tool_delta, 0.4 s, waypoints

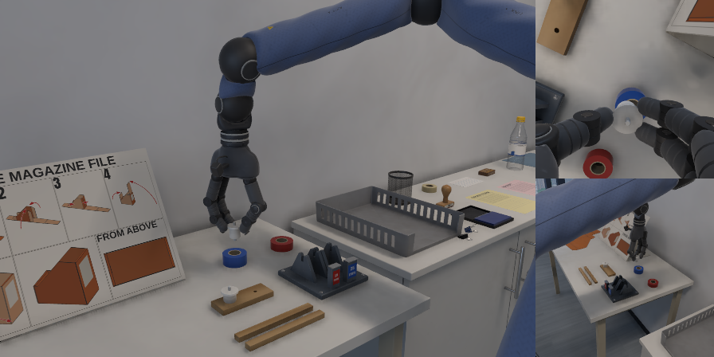R -75 408 1057, -2 100 0, -87 -2 49, 23, tips 0 -23 176, 15 23 178, -15 22 178. Camera 513, 0 28 96, 100 1 0

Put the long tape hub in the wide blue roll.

R487513525499500502485t500512496i500490497m500490497
